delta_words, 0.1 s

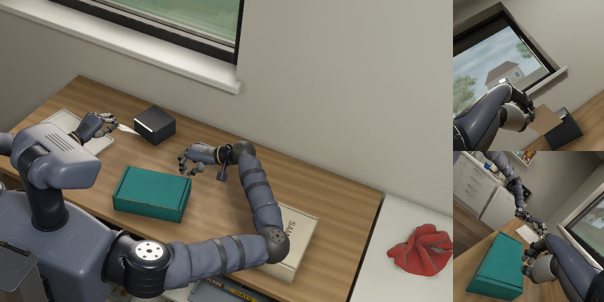R -27 1200 1123, -35 93 13, -86 -38 34, 5, tips 15 37 124, 24 57 125, 6 57 125, -10 40 66, -21 39 59. L -292 1226 1344, 57 50 65, -33 87 -37, 0, tips 15 -42 123, 23 -53 125, 6 -52 125, -10 -43 56, -22 -41 51. Base. Camera 2160, 6 70 71, 100 -8 0

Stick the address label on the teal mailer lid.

R away 1t499500500i500500500m500500500r500500500l500500500 L right 1 down 1 away 1 tipaway 0 open 1t501491497i499506497m499507496r500500500l500500500 B500500500
